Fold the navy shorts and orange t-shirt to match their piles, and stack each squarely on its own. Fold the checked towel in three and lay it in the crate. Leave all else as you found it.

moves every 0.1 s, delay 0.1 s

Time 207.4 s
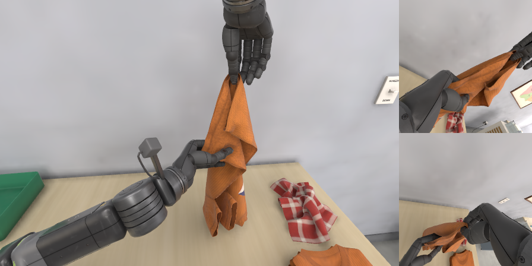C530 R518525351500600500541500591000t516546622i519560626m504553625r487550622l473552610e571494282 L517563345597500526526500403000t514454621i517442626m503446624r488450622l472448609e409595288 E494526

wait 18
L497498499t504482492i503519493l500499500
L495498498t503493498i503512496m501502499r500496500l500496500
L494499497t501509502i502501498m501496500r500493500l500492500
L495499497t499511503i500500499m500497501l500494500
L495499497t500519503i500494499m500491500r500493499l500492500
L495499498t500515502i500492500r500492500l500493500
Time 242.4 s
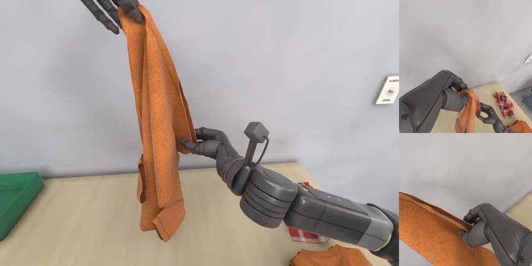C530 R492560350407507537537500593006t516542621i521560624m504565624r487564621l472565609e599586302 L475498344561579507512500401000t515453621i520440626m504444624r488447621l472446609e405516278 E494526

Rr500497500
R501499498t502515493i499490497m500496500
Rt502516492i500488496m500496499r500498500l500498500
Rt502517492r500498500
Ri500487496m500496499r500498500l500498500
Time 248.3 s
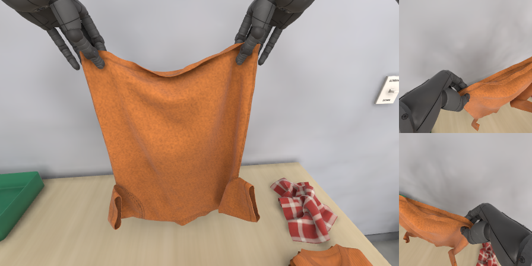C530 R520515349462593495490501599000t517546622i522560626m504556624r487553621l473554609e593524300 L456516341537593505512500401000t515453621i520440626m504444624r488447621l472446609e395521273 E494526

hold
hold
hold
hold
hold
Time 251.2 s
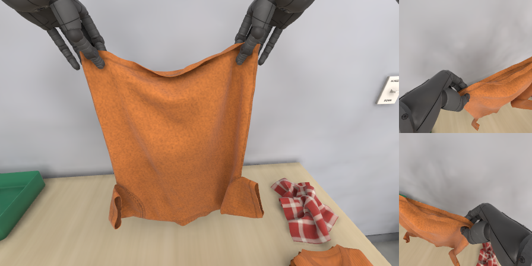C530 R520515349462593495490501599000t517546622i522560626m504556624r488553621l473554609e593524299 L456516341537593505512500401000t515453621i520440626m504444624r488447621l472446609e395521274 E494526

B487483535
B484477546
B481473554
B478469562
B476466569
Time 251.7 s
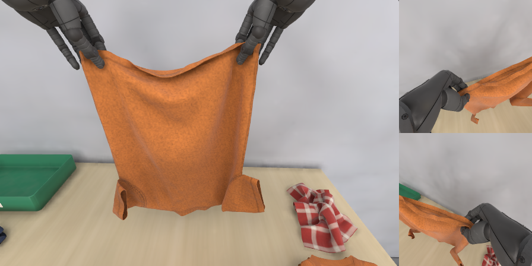C530 R520515349462593495490501599000t517546622i522560626m504556624r487553621l473554609e593524299 L457516341537593505512500401000t515453621i520440626m504444624r488447621l472446609e395520277 E494526

Rt502522489 B475463574
B474460579
Rm501494498 B473459582
Ri498481493 B473459582
B473460580
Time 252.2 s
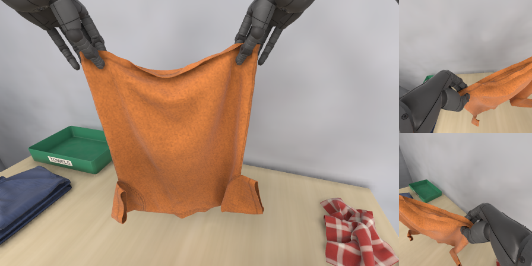C530 R520515349462593495490501599000t517546622i522560626m504556624r487553621l473554609e593524299 L456516341537593505512500401000t516453621i520440626m504445624r488447621l472446609e395521278 E494526

Rt502522488 B473461578
Rt502523488i499480492m500494497r500499500l500499500 B474462576
B476465570
B478468564
B481472556
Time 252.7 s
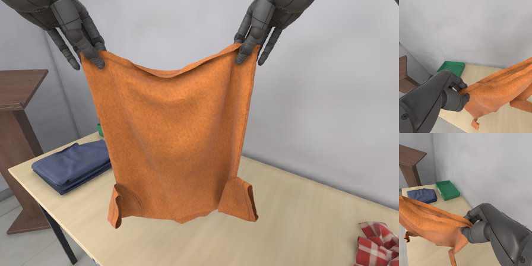C530 R520515349462593495490501599000t517547622i524558626m504556624r487552621l473554609e593524300 L456516342537593505512500401000t516453621i520440626m504445624r488447621l472446609e394521278 E494526

B484477548
R499499501500500499500 B486482539
B489486528
B494491517
hold
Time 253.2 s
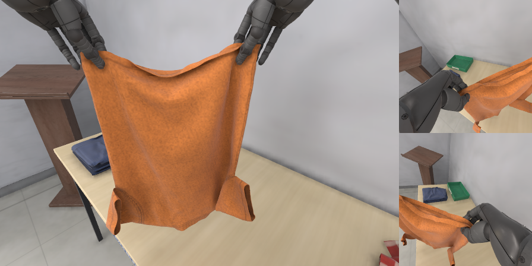C530 R520515349463593495490501599000t517547622i525558626m504556624r488552621l473554609e592523300 L456516341537593505512500401000t516453621i520440626m504445624r488447621l472446609e394521275 E494526

hold
hold
R498499499
hold
hold
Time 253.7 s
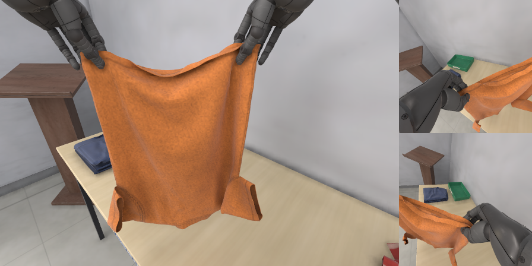C530 R520515349463593495490501599000t517547622i525558626m504556624r488552621l473554609e593523300 L456516341537593504512500401000t516453621i520440626m504445624r488447621l472446609e395521273 E494526

hold
hold
hold
hold
hold
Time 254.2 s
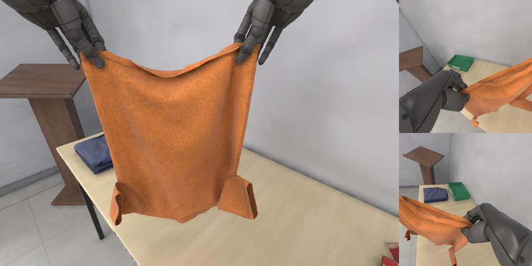C530 R520515349463593495490501599000t517547622i525558626m504556624r488552621l473554609e592523300 L456516341537593505512500401000t516453621i520440626m504445624r488447621l472446609e395521273 E494526

hold
E497506
E487527
E474552
E466568
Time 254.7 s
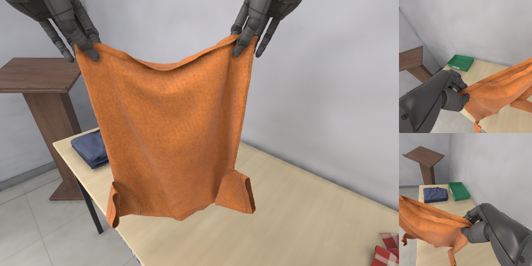C533 R517514350463593494487501599000t517547622i525558626m504556624r488552621l473554609e591522303 L454515340537593506514500401000t516453621i520440626m504445624r488447621l472446609e394519271 E493529

E469561
hold
hold
hold
hold
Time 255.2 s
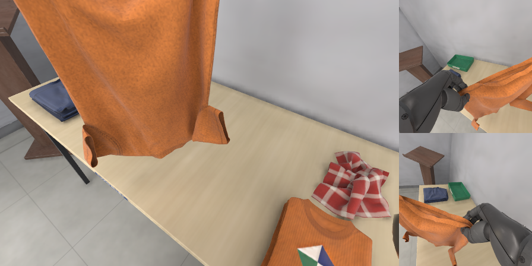C547 R502509353464593490475501597000t517547622i525558626m504556624r488552621l473554609e581517315 L440510336536593510526500403000t516453621i520440626m504445624r488447621l472446609e389515260 E486543

hold
hold
hold
hold
hold
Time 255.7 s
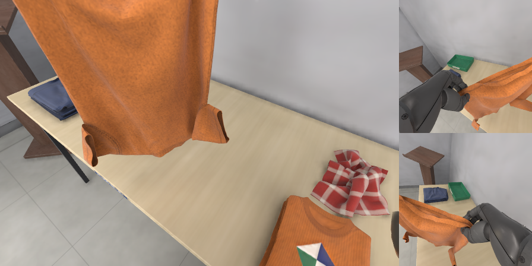C547 R502509353464593490475501597000t517547622i525558626m504556624r488552621l473554609e581517315 L440510336536593510526500404000t516453621i520440626m504445624r488447621l472446609e389515259 E486543

R506500502502498500500 L508500497501499501500
R511502506503495501500 L517502494502497503500
R519505511504491502500 L528504491503495505500
R524506514506489502500 L536505490504494505500
R526506516507488502500 L539506490504493506500
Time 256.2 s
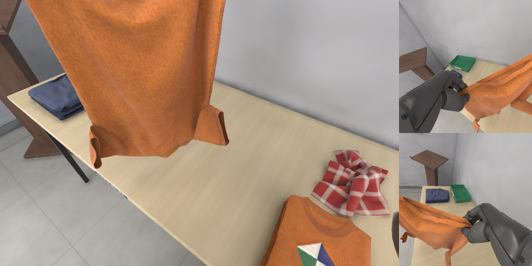C547 R507511356464593491466496594000t517547622i525558626m504556624r488552621l473554609e585521315 L448511334531594515531505405000t516453621i520440626m504445624r488447621l472446609e391513260 E486543

R525506516507488502500 L538506489504493506500
R525507516507487502500 L537506489504493506500e521482505
R524507516506487502500 L536506489504493506500e525480505
R524506516506488503500i495483493 L537505489504494506500
R524506516507488502500 L537506489505494506500
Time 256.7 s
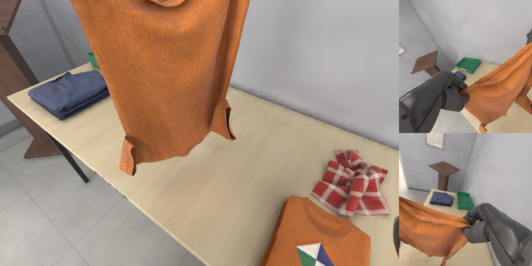C547 R520515366462592494446484583000t517547622i525558626m504556624r488552621l473554609e593530315 L467515329518595525542516411000t516453621i520440626m504445624r488447621l472446609e401504263 E486543

R523507515507488502500 L537506489504493505500
R523507515507488502500m501493497 L536506489504493505500
R521506514506489502500i498481492 L533505489504494505500e536483503
R518504512505491502500 L527505490504495505500e533482497
R513503508504493501500 L520504492503496504500e528484494
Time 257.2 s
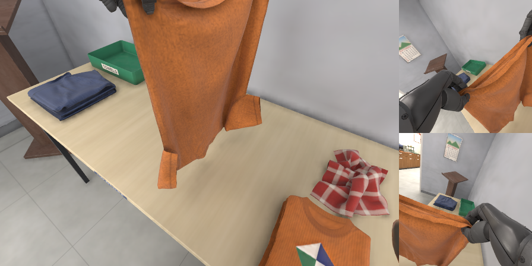C547 R532519375459591496432472567000t515548622i522558626m503556624r488552621l473554609e596537315 L486519325505594534550527417000t516453621i520440626m504445624r488447621l472446609e418496267 E486543

R508501504503495500500 L513502495501497502500e520489494
R503500502502497500500 L506500497
L501499498
hold
hold
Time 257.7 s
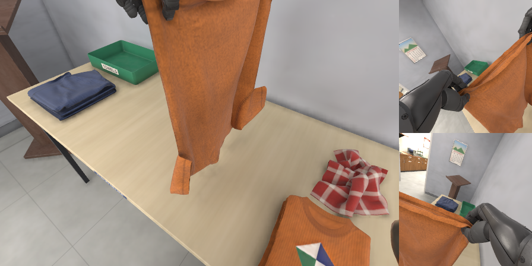C547 R535520377458591497428469562000t515547622i522558626m503556624r488552621l473554609e595538316 L491520324501594535552530420000t516453621i520440626m504445624r488447621l472446609e427490265 E486543

hold
hold
R499498498
L499498498
R498498497
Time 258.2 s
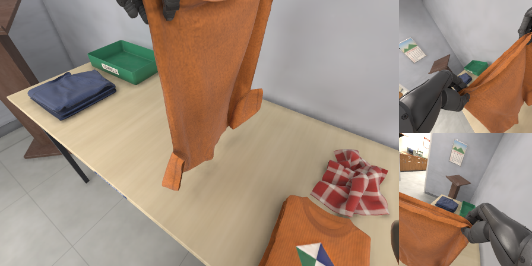C547 R535520377458591497428469562000t515547622i522558626m503556624r488552621l473554609e596538316 L491520324501594535552529420000t516453621i520440626m504445624r488447621l472446609e427491265 E486543

hold
hold
L499499498
hold
hold
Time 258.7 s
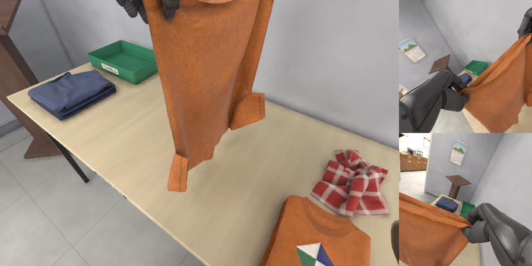C547 R535520377458591497428469562000t515547622i522558626m503556624r488552621l473554609e596538315 L491520324501594535552529420000t516453621i520440626m504445624r488447621l472446609e427490265 E486543

hold
hold
hold
hold
hold
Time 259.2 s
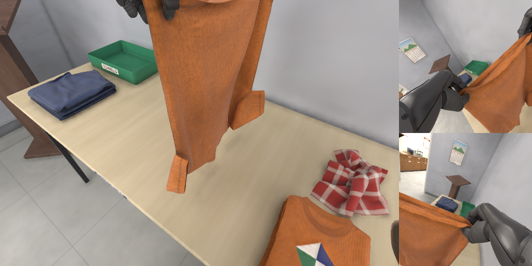C547 R535520377458591497428469562000t515547622i522558626m503556624r488552621l473554609e596538315 L491520324501594535552529420000t516453621i520440626m504445624r488447621l472446609e427490265 E486543

hold
hold
hold
hold
hold
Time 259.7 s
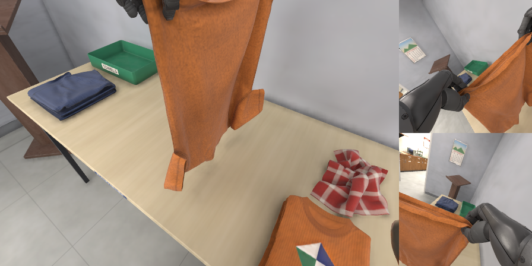C547 R535520377458591497428469562000t515547622i522558626m503556624r488552621l473554609e596538315 L491520324501594535552529420000t516453621i520440626m504445624r488447621l472446609e427490265 E486543

hold
hold
hold
hold
hold
